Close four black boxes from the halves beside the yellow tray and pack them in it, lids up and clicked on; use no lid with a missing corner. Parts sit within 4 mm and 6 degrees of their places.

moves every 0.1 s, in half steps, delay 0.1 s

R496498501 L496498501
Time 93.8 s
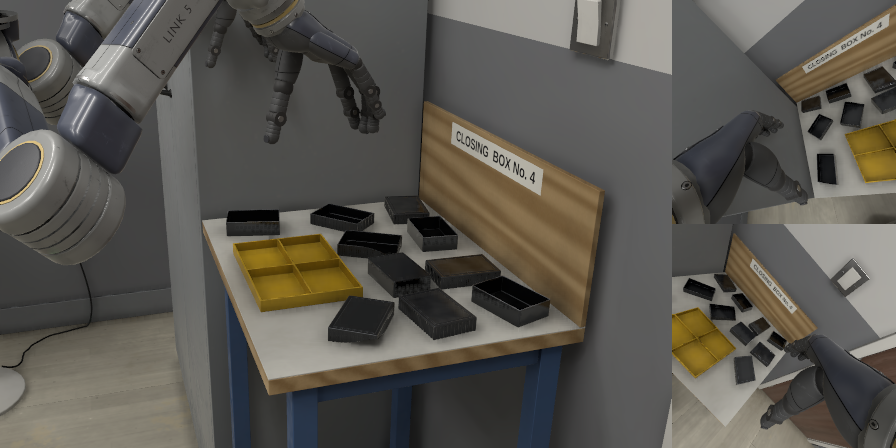C522 R492559461500600500583500555096t515488623i521606624m504606625r487607622l472604602e437560400 L459556562500600500416500445096t515512623i521394624m504394625r487393622l472396602e398556508

B501497499
B505488497
B510476495
B514465493
L510502491 B518457491
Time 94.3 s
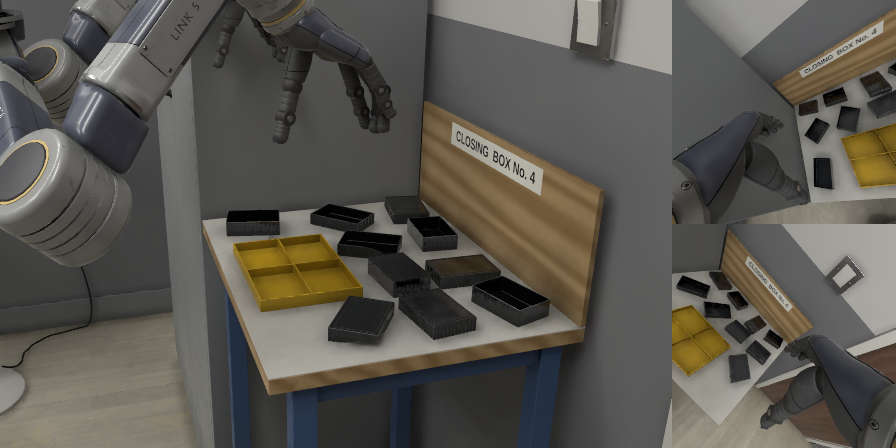C522 R497559456500600500584500554096t515488623i521606624m504606625r487607622l472604602e441560396 L465556557500600500416500446096t515512623i521394624m504394625r487393622l472396602e403556505

B520451489
B521447488
B521447488
B520451489
B518456491
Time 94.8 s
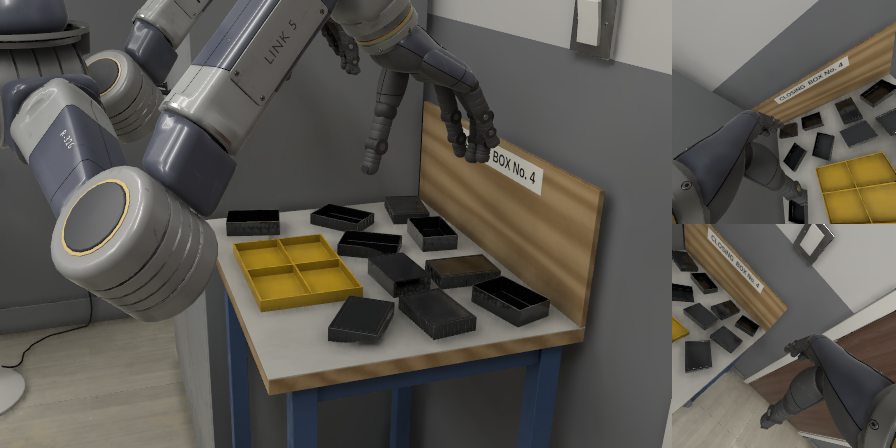C522 R521560431499600500586500550096t515488623i521606624m504606625r487607622l472604602e460560376 L494556533499600500413500450096t515512623i521394624m504394625r487393622l472396602e428556485

B515464492
B511474494
B506485497
hold
hold
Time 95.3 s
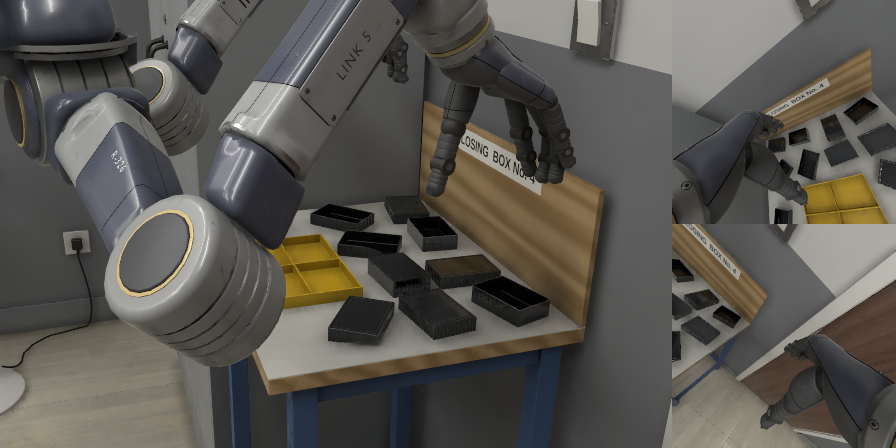C522 R534560418499600500587501549096t515488623i521606624m504606625r487607622l472604602e473560362 L509556521499600500412499452096t515512623i521394624m504394625r487393622l472396602e443556472

hold
R500500498
hold
hold
hold
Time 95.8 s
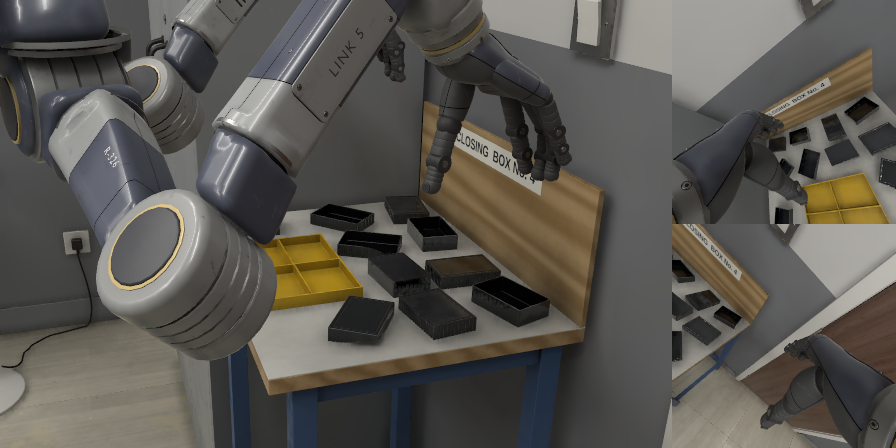C522 R533560418499600500587500549096t515488623i521606624m504606625r487607622l472604602e473560362 L508556521499600500412500452096t515512623i521394624m504394625r487393622l472396602e443556473

hold
hold
hold
R498500500 Li501500500m501500500r500516501l500505502
Li502500500r500544493l502529507
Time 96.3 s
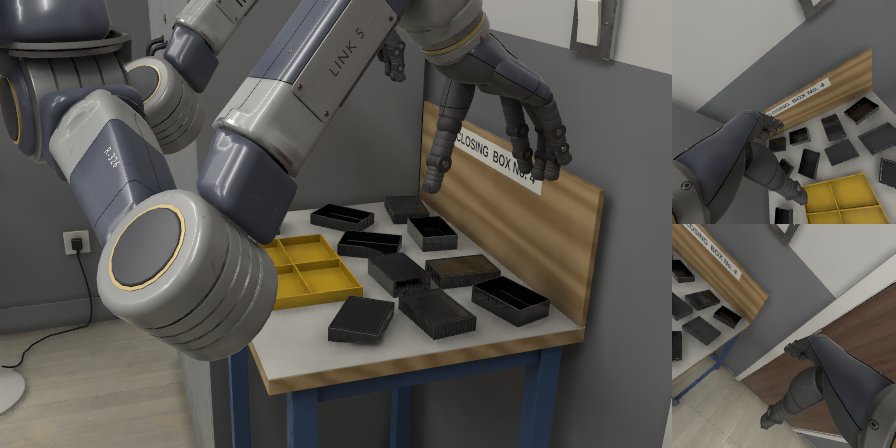C522 R533559418500600500587500549096t515488623i521606624m504606625r487607622l472604602e473560362 L508556521499600500412500452096t515512623i521394624m504394625r488394622l472396602e443556472

Li502500500m502500500r502561465l506557491
Lr503546448l507557463
Lr502517459l504530455
Lr501503483l500506469
Lr500500497l500500491
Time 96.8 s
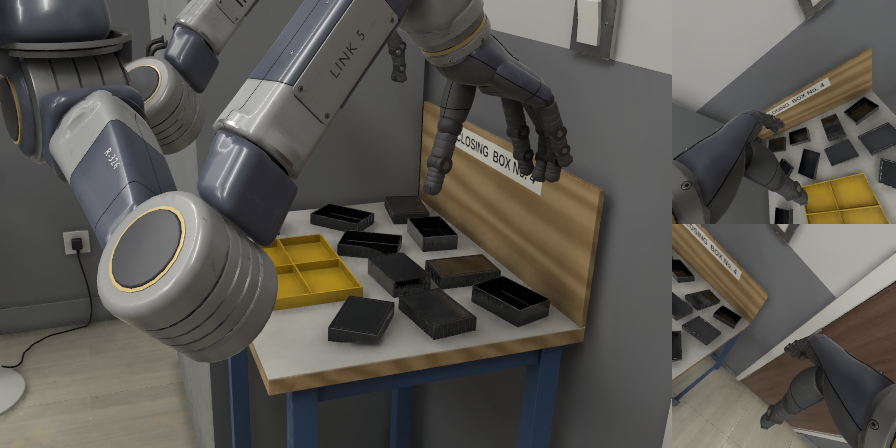C522 R533560418500600500587500549096t515488623i521606624m504606625r487607622l472604602e473560362 L508556521499600500412500452096t515512623i523394624m506394625r490460570l478461564e443556472

L498500500t500498501i500504501m500502500r500500496l501500496
L502518500t500489501i500508501m500511500
L506542499500502500500t500489501m500512500
L512572497500504500500t500494500i501505500m500505500
L516598496500506498500t500497500m500501500r500500499
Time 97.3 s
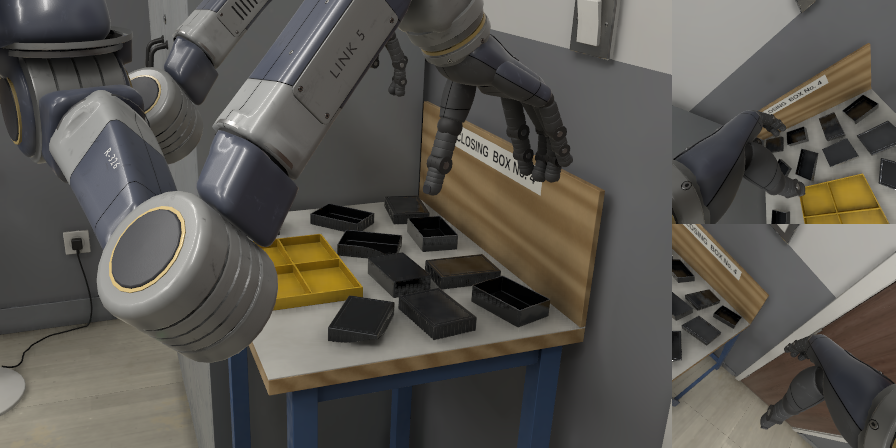C522 R533560418500600500587500549096t515488623i521606624m504606625r487607622l472604602e473560362 L509562521499600500412500453083t515502624i523403625m506405625r490460567l479461560e442559472

L518610496500506498500t500484501i500509501m500508500r500500497l500499498e472564497
L520610496500506500500t500499500i500502500m500502500r500500499l500499500e472560499
L520612496500506500500e473560507
L518614496500506498500r500500501l500500501e473560511
L518610496500506498500e473552511
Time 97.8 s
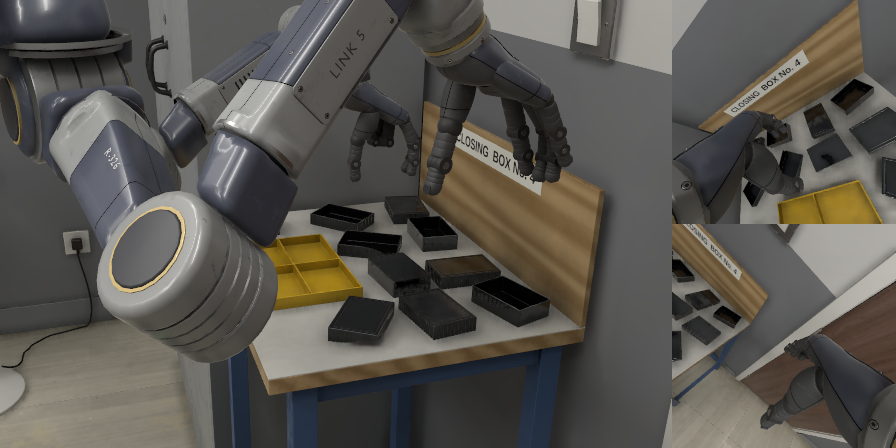C522 R533559418500600500587500549096t515488623i521606624m504606625r487607622l472604602e473560362 L516593520499600500409500458077t515499624i524407626m506407625r490460565l479460560e435577473

L516602496500504498500
L512576497498504498500
L506548499
L502522500
L498506500500500500500
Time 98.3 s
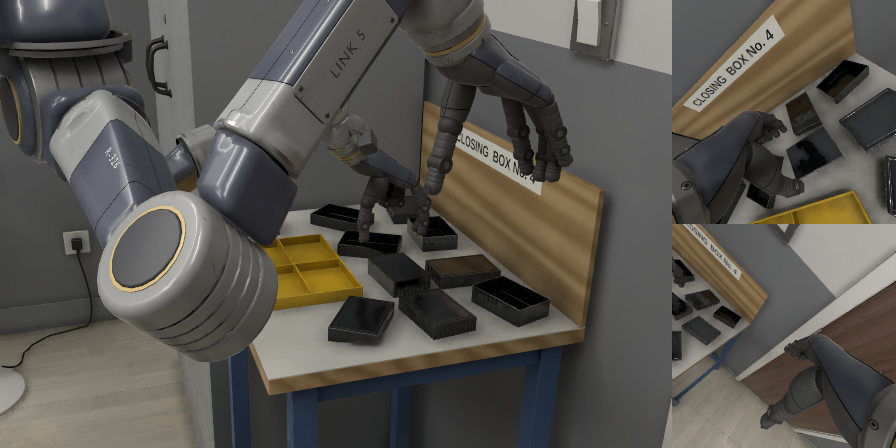C522 R533560418500600500587500549096t515488623i521606624m504606625r487607622l472604602e473560362 L520615519500600500408500461079t515500624i524406625m506406625r490460566l479461560e430588476

hold
hold
hold
hold
L496496502
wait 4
Ri501500500r500495501
Rm501500500r500472499l501485506
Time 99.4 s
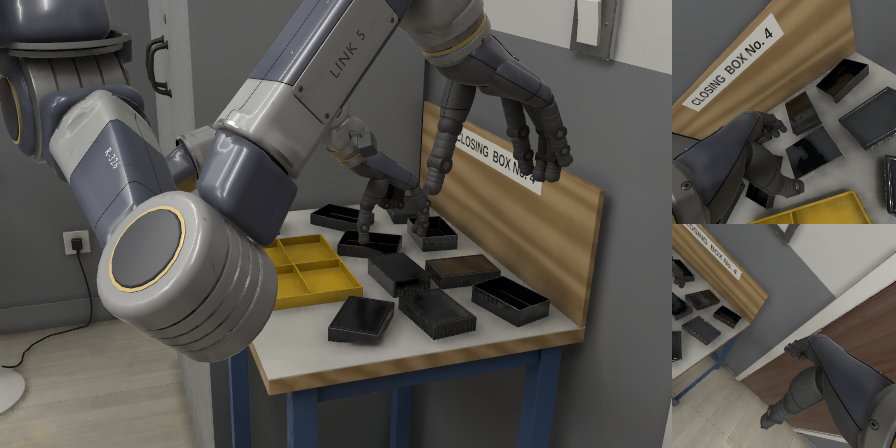C522 R533560418500600500587500549096t515488623i521606624m504606625r487607622l472604602e473560362 L520615519500600500408500461079t515500624i524406625m506406625r490460566l479461560e430588476

Ri502500500m502500500r501441477l505454502
Rr502443452l507438477
Rr504469449l505456453
Rl502485461
Rl501500480
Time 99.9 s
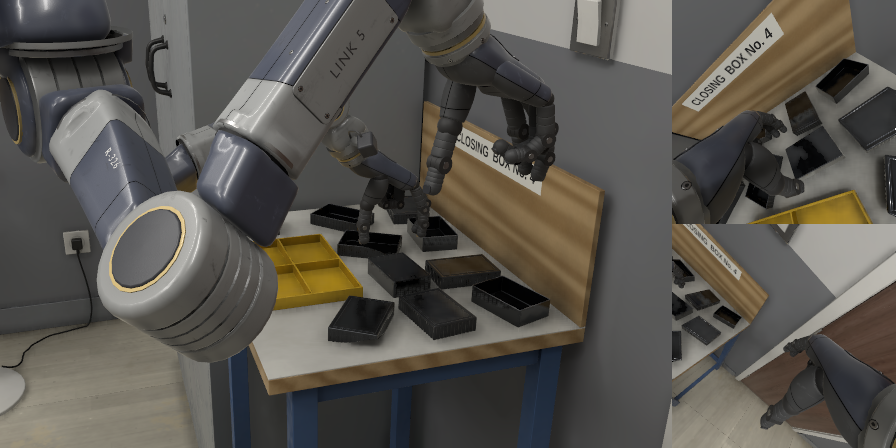C522 R533560418500600500587500549096t515488623i523605624m506606625r490540572l478538571e473560362 L520615519500600500408500461079t515500624i524406625m506406625r490460566l479461560e430588476

hold
Rl501500498 L496502502
Rr500501499l500500499 L493514505
Rl500500499 L493526505
L494534503
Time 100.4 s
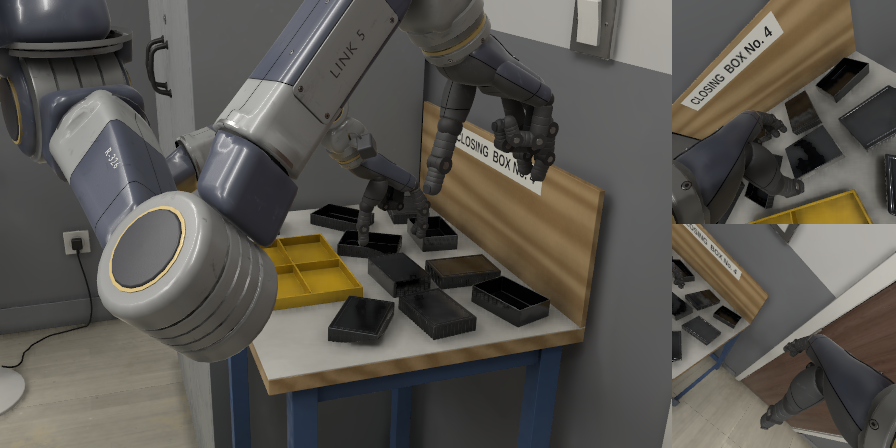C522 R533560418500600500587500549096t515488623i523606624m506606625r490540566l479539560e473560362 L519616519500600500408500461079t515500624i524406625m506406625r490460566l479461560e429589477

L496536502
L498536500
L498530500t500492500i500507500m500507500
L496518502t500487500i500512500m500512500e496502498
L498506502t500487500i500512500m500512500
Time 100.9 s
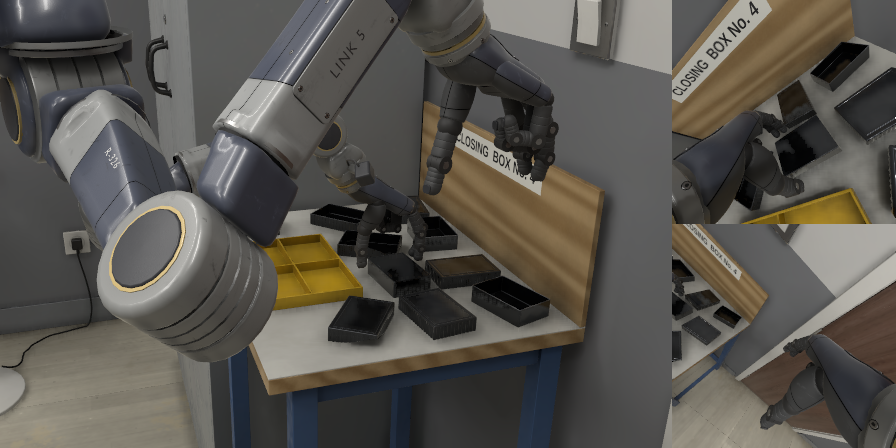C522 R533560418500600500587500549096t515488623i523606624m506606625r490540566l479539560e473560362 L519626519500600500408500461075t515498624i524408625m506408625r490460566l479461560e426593478

Lt500489500i500512500m500512500
Lt500497500i499500500m500500499
Lt500490500i499501500m500501499r500500498l500500498
Lt501484499i499504500m500503499r500500497l501500497
Li500506500m500506499r500500497
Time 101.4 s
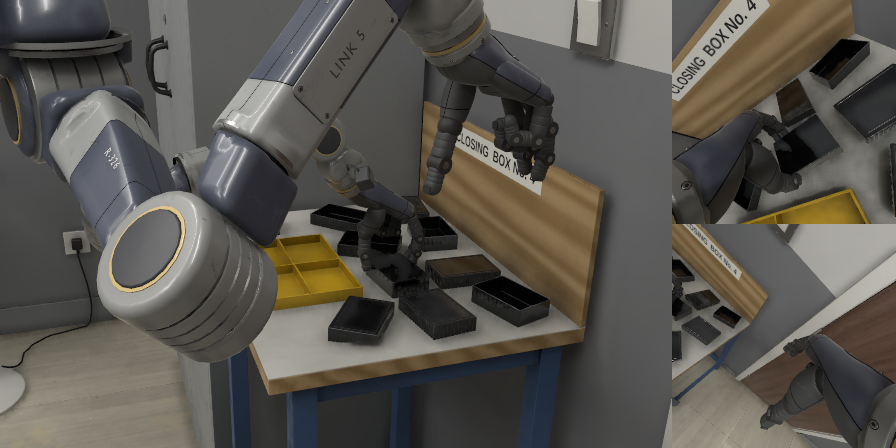C522 R533560418500600500587500549096t515488623i523606624m506606625r490540566l479539560e473560362 L519627519500600500408500461060t515491624i523416626m506416625r490460565l478461559e426593478

Lt501486499i500509500m500508499r500500497l501499497
Li500509499r500500497
Lr500500497l500500498
Lr500500497l500500498
L496488500
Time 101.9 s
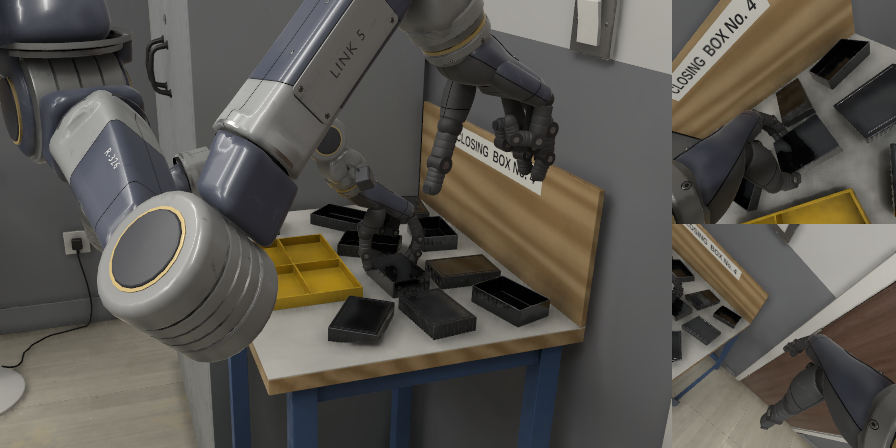C522 R533560418500600500587500549096t515488623i523606624m506606625r490540566l479539560e473560362 L519627519500600500408500461058t515489625i524416625m506416625r490460560l479460555e426593478

L496460500r500499498l500499498
R495502510504500504500t500506501i500492501m500493500 L496440502496498500500
R493510535511502513500t500512501m500488500 L489442505484492498500
R488522567522504526500t500508501i501493500 L483452510470484497500r500499499l500499498
R483536599531504537500t500505500i501495500 L474462518454478496500
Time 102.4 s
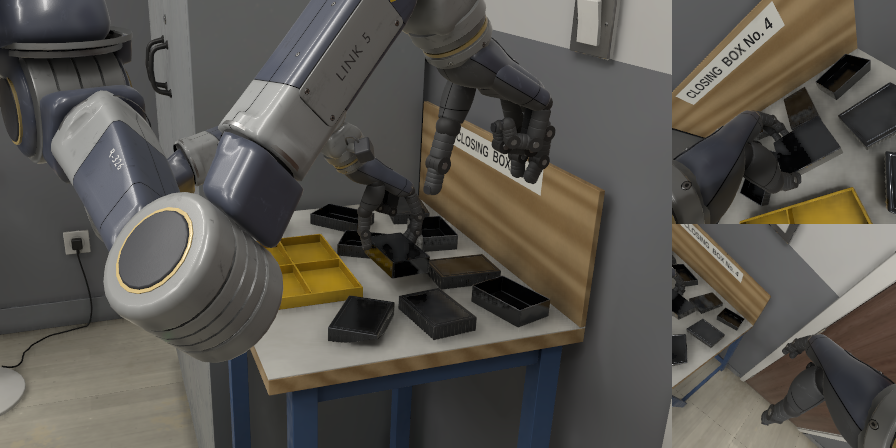C522 R532561422495600504588503548089t515494624i523598625m506599625r490540566l479539560e475561363 L518617519501600495409498459058t515490625i524417625m506416625r490459558l478459552e429589477

R481544619538504546500t500504500i500497500e540542546 L470470519444474493500e528460497
R478548626542506548500t500502500e533552551 L466476519443472491500i499507500r499499499e523464494
R476548624542506548500e523566556 L464478517443470487500e518472498
R474548622544506546500e512574559 L464482515443470483500e514478497
R474550624544506546500e500580562 L464484515446472481500e512478497
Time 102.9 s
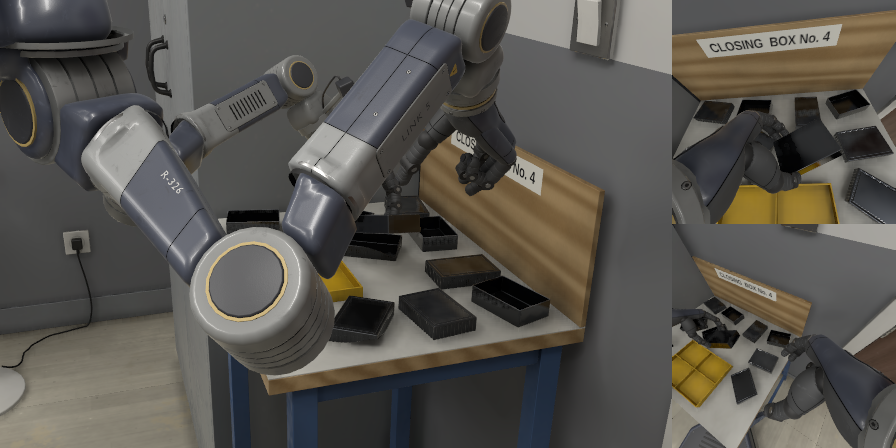C522 R525574458453578541583525549079t515500624i524594625m506595625r490540566l479539560e485577380 L510608522519581445422479441058t515489625i524416625m506416625r490458556l478458551e436579475

R474552624544506546500e492582568 L462486514448472477500e508482497
R474552626544506544500e479582570 L463488513448472473500e505482494
R474552626544506544500e471580574 L463490511449472471500
R474554624544506542500e465574575 L465490511453472469500
R475552618542506540500e461564573 L467494509457474468500
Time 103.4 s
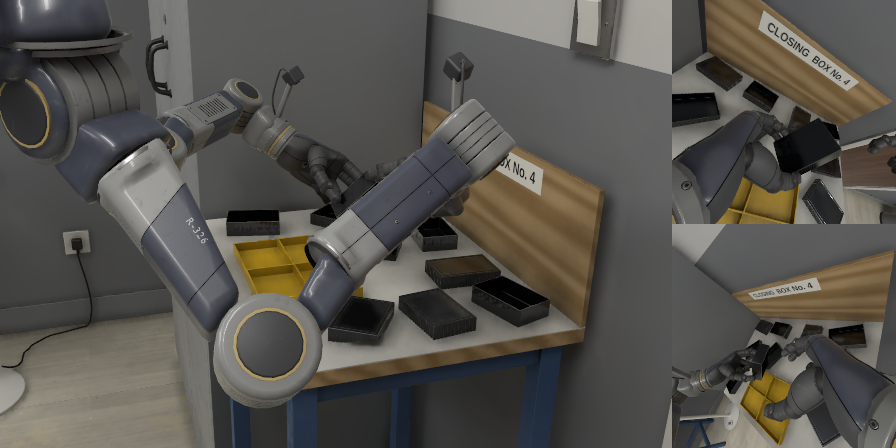C522 R518585490432533565573537558079t515500624i523594625m506594625r490540566l479539560e481595395 L503603525549543424431466436058t515489625i524416625m506416625r490458556l478458551e437575473

R478542600537506534500 L471494507464478472500
R485530569524506522500 L480496504476486480500
R490516539513504511500 L488498501487492489500
R497504514506502505500 L496498500494496495500
R498500502502502500500 L498498500
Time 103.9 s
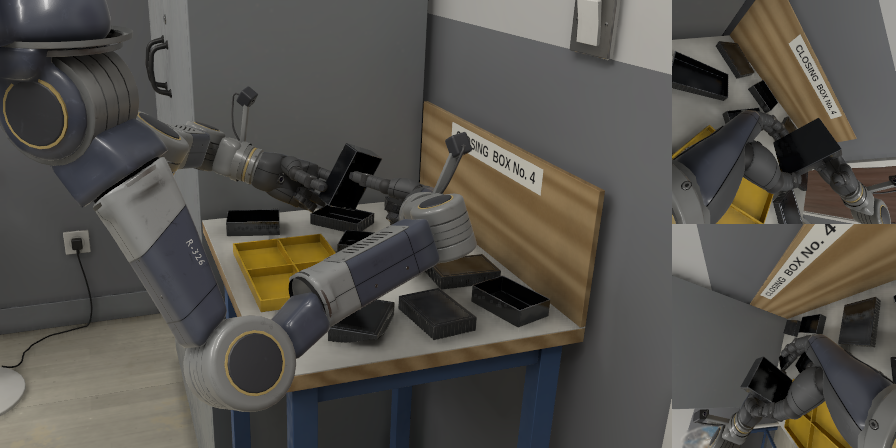C522 R514594514431494572565539566079t515500624i523594625m506594625r490540566l479539560e473607410 L497601526569508428435462434058t515489625i524416625m506416625r490458556l478458551e437571471

hold
hold
hold
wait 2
R496496502
hold
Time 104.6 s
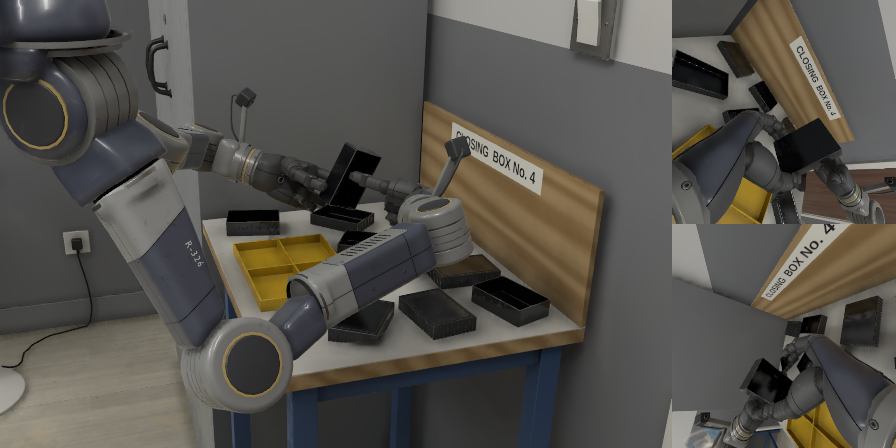C522 R514594514431493572565538566079t515500624i523594625m506594625r490540566l479539560e473607410 L498601526569508428435462434058t515489625i524416625m506416625r490458556l478458551e437571471

hold
hold
R494502501504502504500 L498500500496498496500
R490504503507504509500 L498502498493496491500
R490504503507504507500 L498502498491496491500
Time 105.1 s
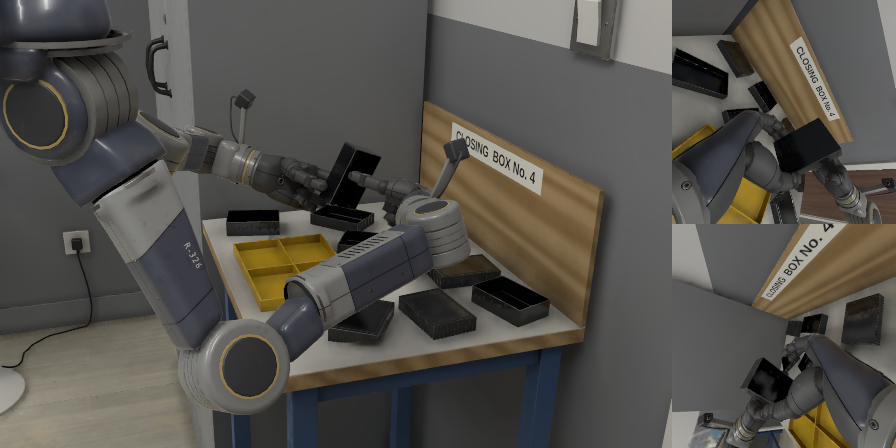C522 R513594515432490573565538566079t515500624i523594625m506594625r490540566l479539560e472608411 L498601526570505429435462434058t515489625i524416625m506416625r490458556l478458551e437571471

R491504505506504505500t500503500i500497500m500496500 L498500498493498493500t502485498r500499500
R485500515504502504500t500505500m500498500
R473494526t500502500m500497500 L498500500
R471492529
R475494526t500504500i500495500m500496500
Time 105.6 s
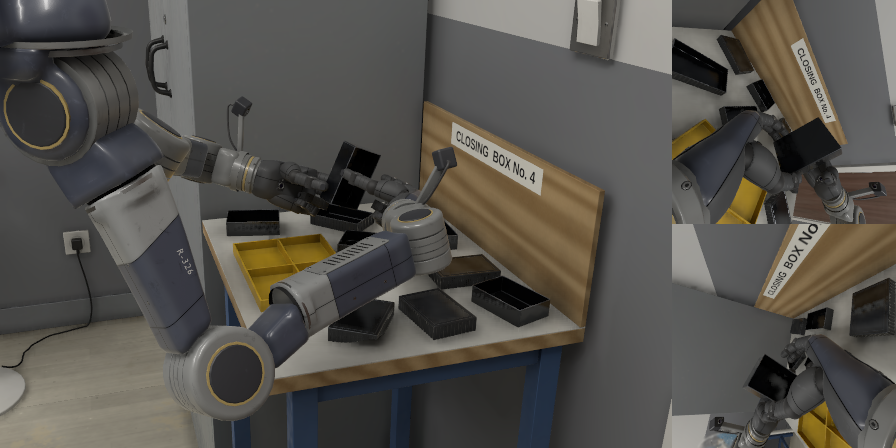C522 R508594519434485574565539566073t515503624i523591625m506591625r490540566l479539560e468611413 L498601526571499429435462435058t516489624i524416625m506416625r490457556l478458551e437571471

R485496515t500512500i500487500m501488500
R491498505t500512500i500488500m501488500
R496498502t500511500i500498500m500489500
Rt500504500i500499500m500499499
Rt501510500i500496500m499497499r500500497l500500498
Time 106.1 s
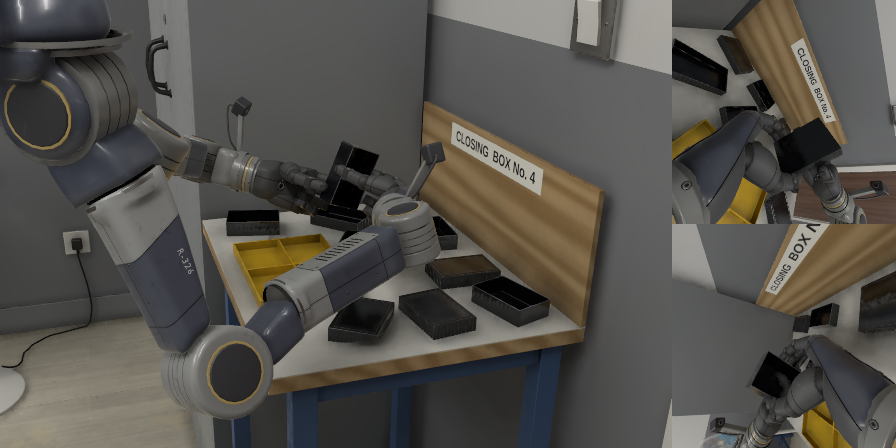C522 R507593521434485574565539566059t515510625i524584625m507583626r490540566l479539560e467611413 L498601526571499429434462435058t516490624i524417625m506417625r490457556l478458551e437571471

Rt501514499i499492500m500494499l501500497
Rm500493499r500500497
Rt500514498i499491499m500492498r500500497l501501497
Rr500500497
Rr500500497l500500498 Lt500485499
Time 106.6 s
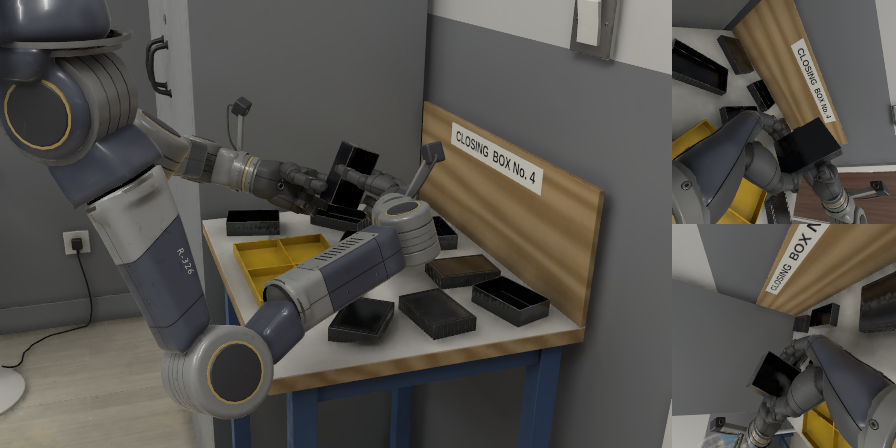C522 R507593521434485574565539566058t515510624i523583625m506584625r490540561l479540556e467611413 L498601526571499429434462435058t516490624i524417625m506417625r490457556l478458551e437571471

Rt501515499m500493499r500500497l500500498
L498500500500498500500
Rr500501498l500501498
hold
L498498502t501489499i500505499m500505499
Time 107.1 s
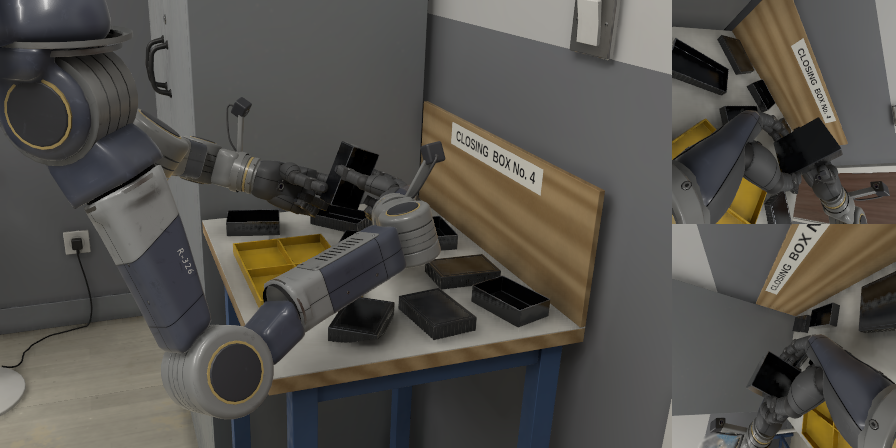C522 R506593521434485574565539566058t515510624i523583625m507584625r491541558l479540553e467611413 L498601526571499430435462434058t515490624i524417626m506417625r490457556l478458551e437570471

Rr499501499l500501499 Lt500496500i500502500m500502500
L496498504t500501500i500499500m500499500
Lt500502500i500498500m500498500
Rt502515499r500501499 L493500505t500503500i500497500m500497500
L474500522t500504500i500495500m500496500
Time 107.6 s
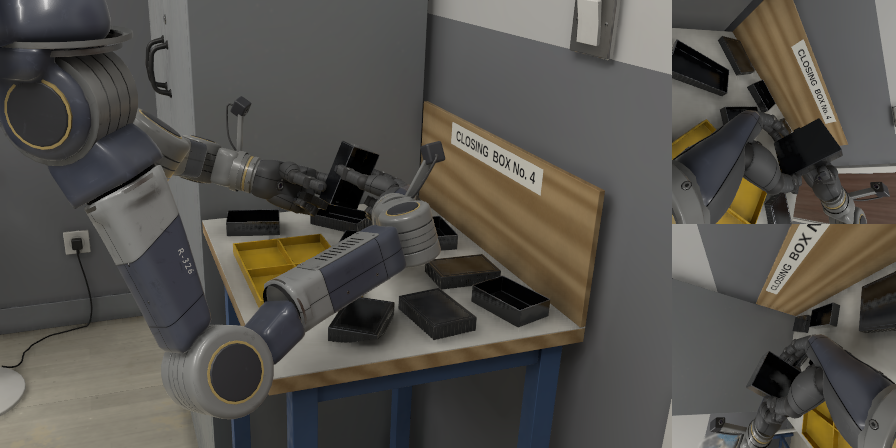C522 R506593521434485574565539566058t515510624i523583625m507584625r490542557l478541552e467611413 L498601526571499430435462434063t515492624i524415625m506415625r490457556l478458551e437570471

L452500540502502500500t500507500i500493500m500493500r500502503l500502504
L434500542508510503500r500501503l500501503
L421500533514520505500t500503500r500502506l501502506e507554557
L416500520519528508500r500500504l501501503e494564558
L419500510524530506500r500500504l500500503e459594552
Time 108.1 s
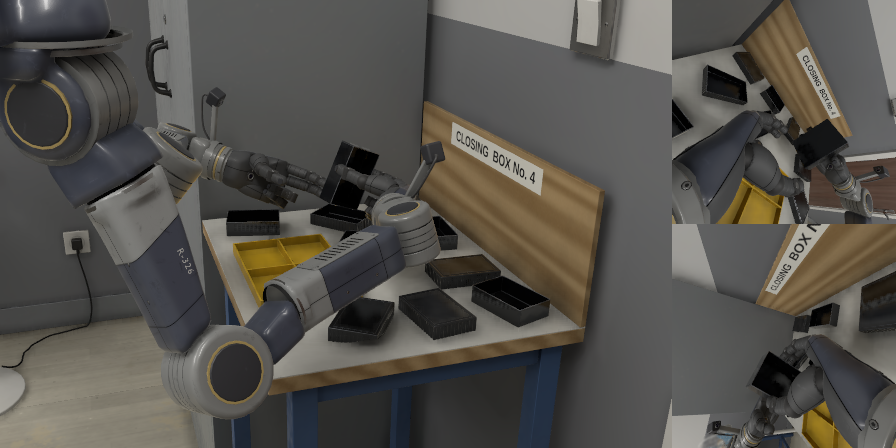C522 R506593522434485574565539566058t516510624i523583625m507583625r490542556l478541551e467611413 L482601535564507423430465438077t515499624i524408625m506408625r490459561l478460556e439580481

R496500498498500496500 L429502503522528504500r500500502l500500502e410624542
R494500497493500491500 L440502500518524504500r500500502e383622543
R491504493478500482500e522484480 L442502498518524502500l501500501e378600553
R487510489465500471500e533476471 L438504496520526500500r500501501l501500501e380580561
R485512487457500462500e539470472 L432508498522528498500r500501501e381562565
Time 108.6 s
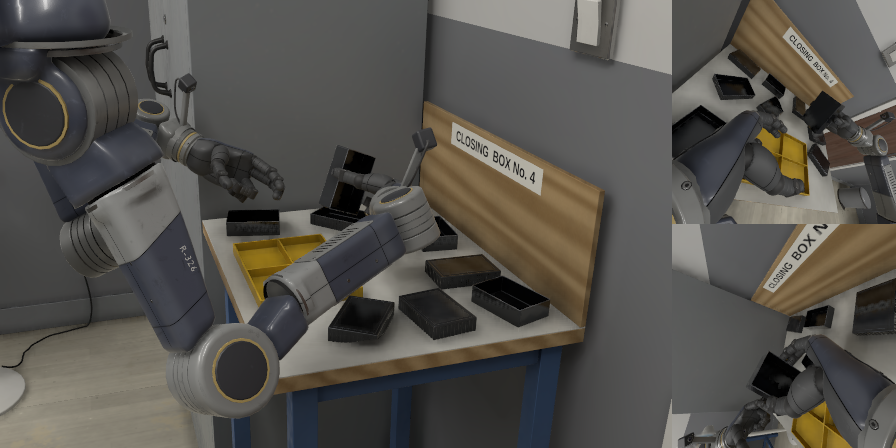C522 R505595520433501575569539561058t516510624i523583625m507583625r490542556l478541551e469610411 L463603535542527413417473451077t515499624i524408625m506408625r490459565l479460558e416608494

R483514488454500457500e544464476 L428510497522530496500r500501501e385544565
R485514489457500462500 L434510498520528496500l500500501e403526553
R487510491465500469500 L444510499516522496500e426512539
R489508493474500477500 L460508498512516497500e448506523
R492506495481500484500 L470508495508512497500e464502515
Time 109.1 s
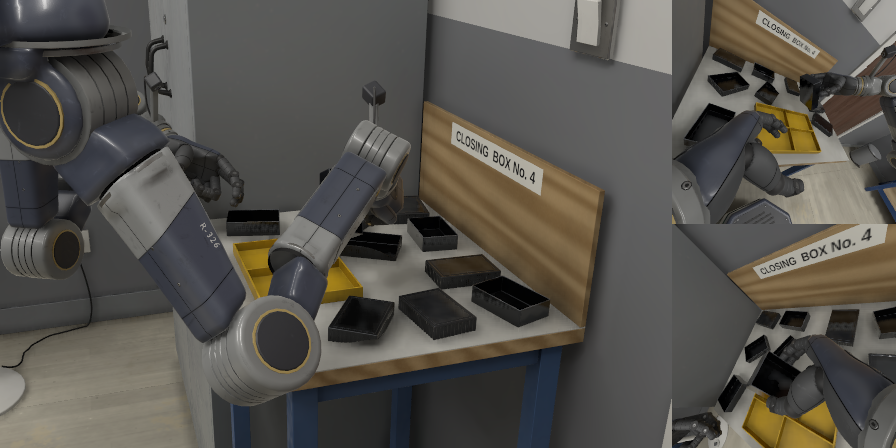C522 R502601517442549565582534547058t516510624i523583625m507583625r490542556l478541551e480601405 L445606535521543412407483469077t515499624i524408625m506408625r490460566l479461560e387619509

R492506497485500487500 L474508494506510497500e471502507
R490506497485500487500 L476506496506510497500e473500509
R490506495483500484500 L472504499508510497500e469498513
R488508495478500482500 L464506499511514495500e460496514
R484514494466500473500 L448514497515520491500e438494518
